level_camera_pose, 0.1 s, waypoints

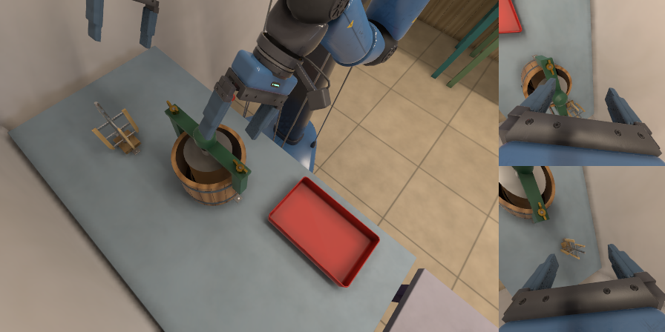R -243 350 446, -33 81 -48, -60 -57 -55, 94. L -12 349 228, -46 81 -37, -73 -58 -37, 94. Base. Camera 739, 4 91 42, 100 -5 0
R439587361467581452440443445094 L497587307454581463427442463094 B500500500

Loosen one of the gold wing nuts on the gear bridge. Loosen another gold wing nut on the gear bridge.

R440587361467581452439442445094 L497587307455581463426443464094 B424543501
